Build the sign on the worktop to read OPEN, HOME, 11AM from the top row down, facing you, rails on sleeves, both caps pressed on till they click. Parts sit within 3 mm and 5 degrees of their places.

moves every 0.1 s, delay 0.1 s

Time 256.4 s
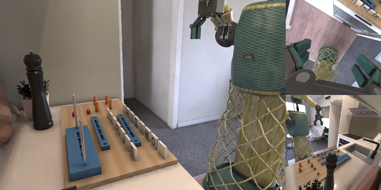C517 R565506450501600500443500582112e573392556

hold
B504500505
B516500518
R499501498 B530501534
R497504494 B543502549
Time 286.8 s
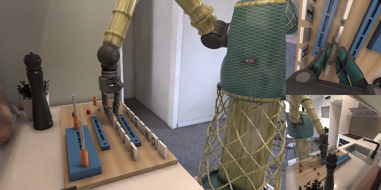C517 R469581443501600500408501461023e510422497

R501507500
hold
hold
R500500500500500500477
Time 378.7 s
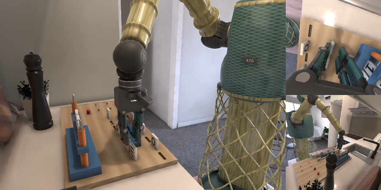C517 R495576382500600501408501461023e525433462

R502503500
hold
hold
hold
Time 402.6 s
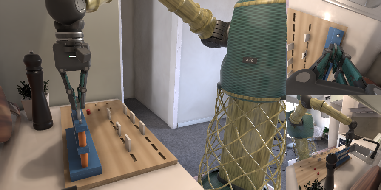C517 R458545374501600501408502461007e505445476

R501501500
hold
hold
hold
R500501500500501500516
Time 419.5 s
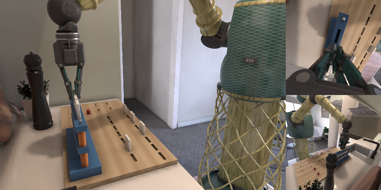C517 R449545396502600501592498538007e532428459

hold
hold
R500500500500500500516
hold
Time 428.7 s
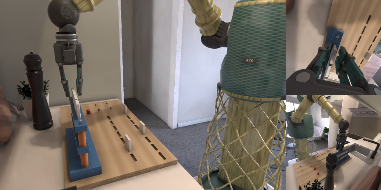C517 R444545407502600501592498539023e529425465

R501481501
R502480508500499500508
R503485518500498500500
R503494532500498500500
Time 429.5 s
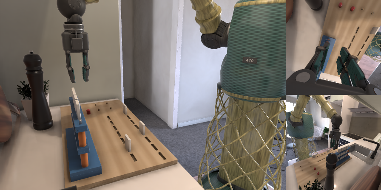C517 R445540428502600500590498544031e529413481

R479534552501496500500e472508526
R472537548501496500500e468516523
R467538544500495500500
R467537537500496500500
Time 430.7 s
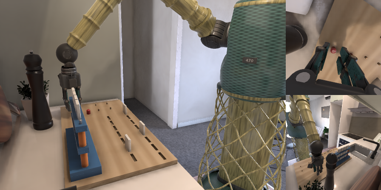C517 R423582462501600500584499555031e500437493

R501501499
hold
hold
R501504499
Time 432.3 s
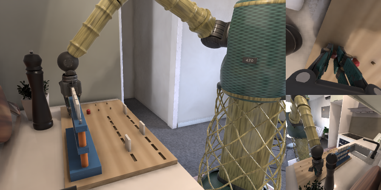C517 R423588461501600500584499555013e498441492

hold
R501498500
R502494499e501496502
R505484497e506488502
R510475494501501500500e512481500
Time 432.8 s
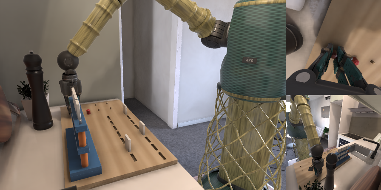C517 R424585461501600500584499554013e500439492

R520467487e520473495
R530463480500502500500
R538461472500502500500
R541461466500502499500
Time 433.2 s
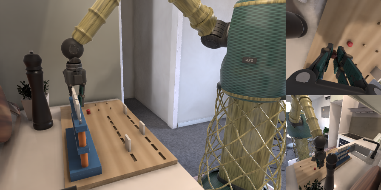C517 R435570453501600500585499553013e511425489

R540462462501502499500
R538463460501503499500
R536462457500503500500
R533462455500502499500
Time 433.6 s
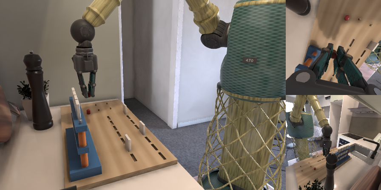C517 R451554436501600501587499549013e528414480

R529462452500502499500e531487484
R525465451500502499500
R520469449499502500500
R517475448499503500500
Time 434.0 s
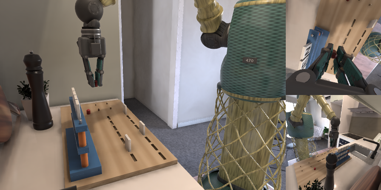C517 R462538415501600501589498546013e541410472

R513485446500503500500
R509494445500502500500
R504500445500502500500
R501501445499502500500
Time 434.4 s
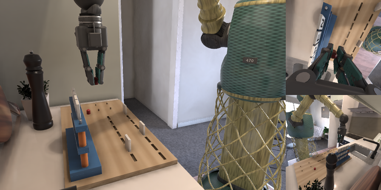C517 R465534392501600502590498543013e546418459

R498502445499502500500
R495504448499503500500
R494511456
R494519466499501501500
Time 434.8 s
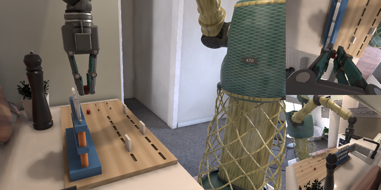C517 R464536370502600502592497539013e543433448

R495523480499501501500
R497523491
R499516498
R500509500
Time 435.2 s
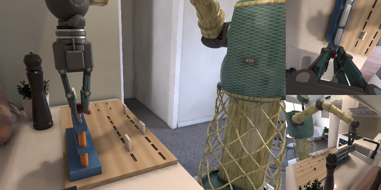C517 R462545364501600501592498539013e541442443

R500503501
hold
hold
hold
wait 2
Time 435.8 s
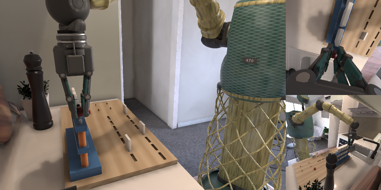C517 R462546364501600501592499539013e541442443

hold
R499501501
hold
R500500500
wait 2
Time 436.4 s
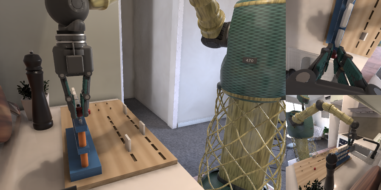C517 R462546364501600501592499539013e540442443

R501503500
R501505499
R501506499
R501506500
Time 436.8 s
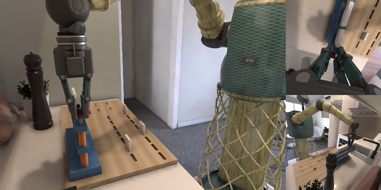C517 R462547364501600501592499539013e540443443

R501506500
R500505500
R500505500
R500506500
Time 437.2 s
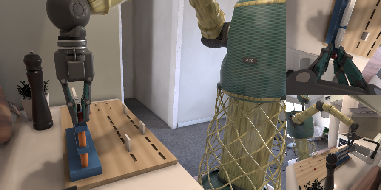C517 R462549364501600501592499539013e540444443

hold
R500501500
hold
hold
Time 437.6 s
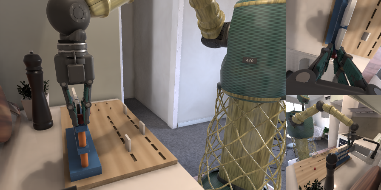C517 R462550364501600501592499539013e540444443

R500504500
R500508500
R500510500
R500514500
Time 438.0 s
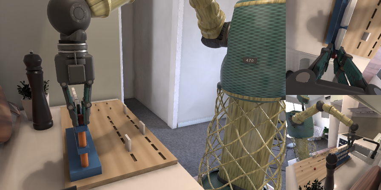C517 R462551364501600501592499539013e540444442

R500517500
R500518500
R500518499
R500517499
R500512499
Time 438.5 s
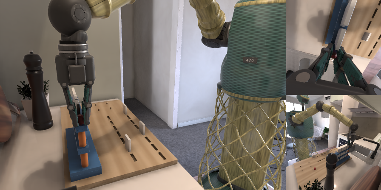C517 R462551364501600501592499539013e540445442

R500507500
R500503500
R500499499
hold
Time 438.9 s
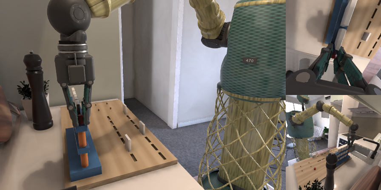C517 R462551364501600501592499539013e540444443

hold
R501500500
hold
hold
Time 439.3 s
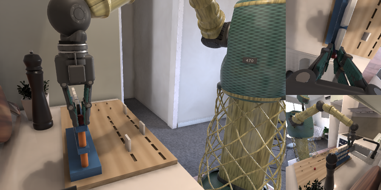C517 R462551364501600501592499539013e540444443

hold
R500500500500500500517
hold
hold
hold
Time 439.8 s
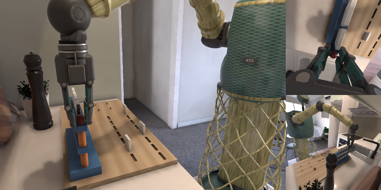C517 R462551364501600501592499539031e540444443

hold
R501498500
R500493499
R500484500
R500475501
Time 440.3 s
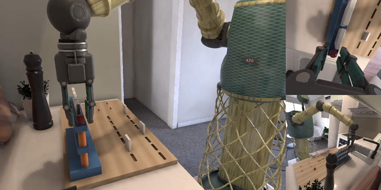C517 R462549364501600501592499539030e540443443

R503470507
R505470515
R507478528
R508488542
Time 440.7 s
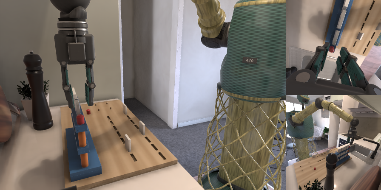C517 R464536368501600501592499539030e544432448

R507495551
R504498556
R499504558
R494509557
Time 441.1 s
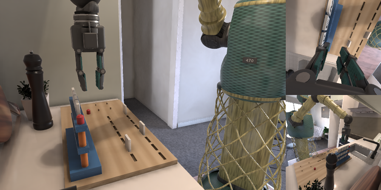C517 R466534390501600500592499539030e547416459

R488518556
R484526555
R480533555e474501522
R478536553e470505521
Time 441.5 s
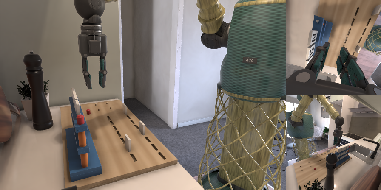C517 R461543414501600500592499539030e539413470

R477538552e468509519
R475538552e467512519
R475537550e467514520
R475537551e467516521
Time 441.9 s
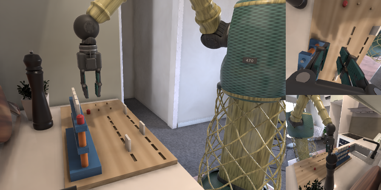C517 R451559437502600500592498539030e525417479

R476538552e467517522
R478537551e467518523
R482533547e471516522
R486527540e477514520
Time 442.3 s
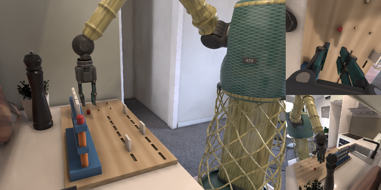C517 R441575459502600500592498539030e511425489

R492519527e485510514
R497510514
R500502504
R501500501
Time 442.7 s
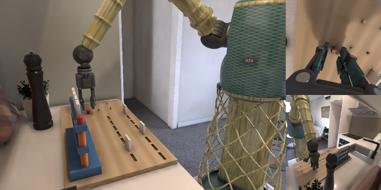C517 R438582469502600500592498539030e507428493

hold
hold
R500504500
R501508500
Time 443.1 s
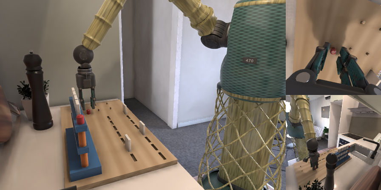C517 R438582469501600500592499539030e507428493

R501512500
R500513500
R500511500
R501507499
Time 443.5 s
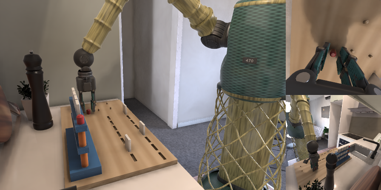C517 R438587469501600501592498539030e505431492

R501503499
hold
R501500500500500500469
hold
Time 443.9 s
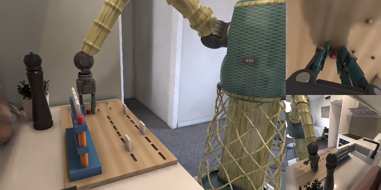C517 R438588469501600500592499539030e504432492

hold
hold
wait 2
R501497500
R501493500
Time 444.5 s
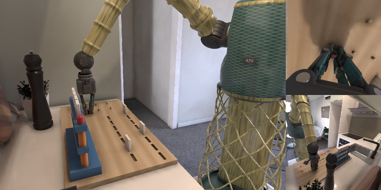C517 R438588469501600501592498539013e505432492

R500484499
R500474500
R501466500
R501462500
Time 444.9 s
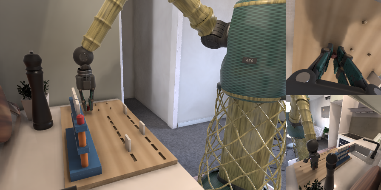C517 R438580469501600500592499539013e509425493

R501461496
R501461491e517479503
R502461479e518483496
R503461466e520487487
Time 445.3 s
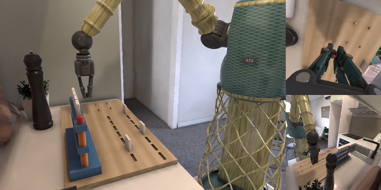C517 R438563466501600500592499539013e516416494

R504461454e522491479
R505463447e520495476
R504469445e517500475
R503476446e513505475
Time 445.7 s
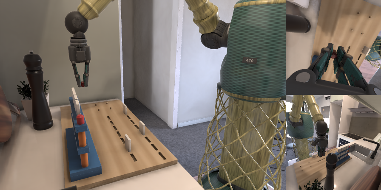C517 R439547446501600501592498539013e525413484

R503486446e509511474
R504495447e505515474
R503505457
R503510469
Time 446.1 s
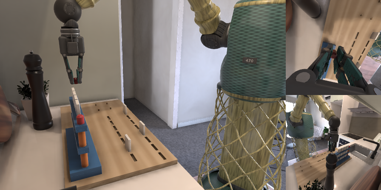C517 R440542424502600501592498539013e528419473

R501511483
R500508493
hold
hold
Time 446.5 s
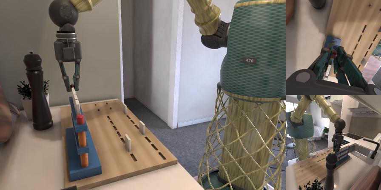C517 R440546417501600501592498539013e527423470

R501500500
hold
hold
hold
R501501500
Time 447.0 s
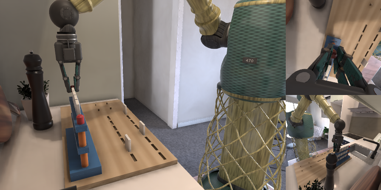C517 R440546417501600501592498539013e527423470

R501503499
R501505498
R501506499
R500506500
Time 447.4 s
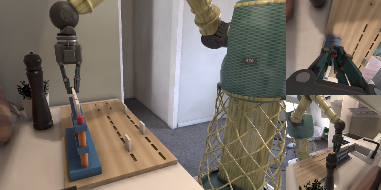C517 R441548417501600501592498539013e527424469

R500505500
R501505500
R501505500
R501506500
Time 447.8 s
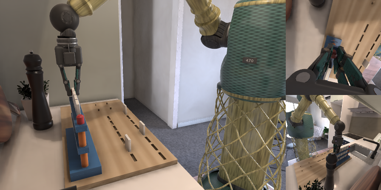C517 R441550417501600501592499539013e526425469

hold
hold
hold
hold
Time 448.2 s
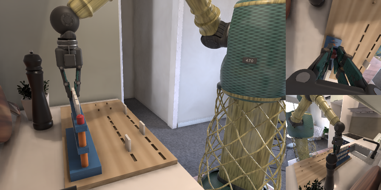C517 R441550417501600501592498539013e526425469

R500504500
R500508500
R500510500
R500513500
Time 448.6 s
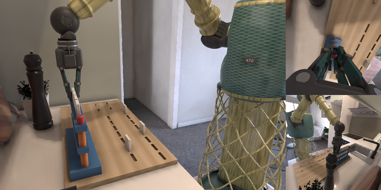C517 R441551417501600501592499539013e526425468

R500516500
R500518500
hold
R500517500
R500513500
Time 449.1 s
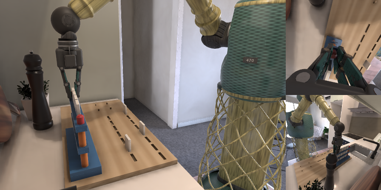C517 R441551417501600500592499539013e526426468

R500507500
R500503500
R500499500
hold
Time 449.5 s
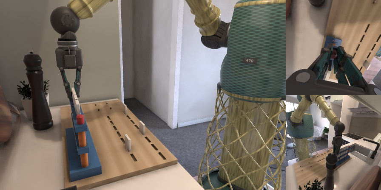C517 R441551417501600501592499539013e526425468

hold
R501500500
hold
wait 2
R501500500500500500517
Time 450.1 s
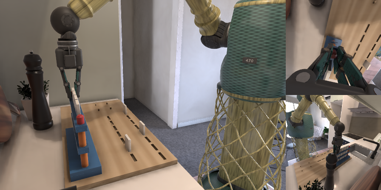C517 R441551417501600501592499539013e526425468

hold
R500500500
hold
R500499500
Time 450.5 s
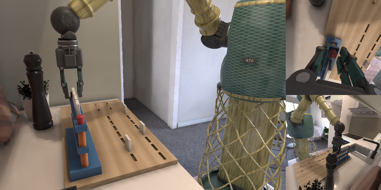C517 R441551417501600501592499539031e526425468

R501495500
R501487499
R502476499
R506466499500500500519
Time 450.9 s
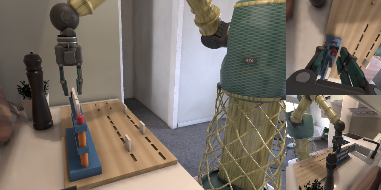C517 R441545417501600501592499539031e528422469

R517461497
R531464495
R546473491
R556484489
